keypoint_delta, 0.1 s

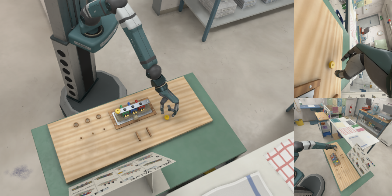R 211 1196 677, -10 85 -52, 97 -4 -26, 24, tips 15 20 124, 15 74 125, 6 43 75. Base. Camera 1264, 7 84 54, 100 -8 0

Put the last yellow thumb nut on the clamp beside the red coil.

R500518501501500500501500500t500500500i500500500m500500500 B500500500
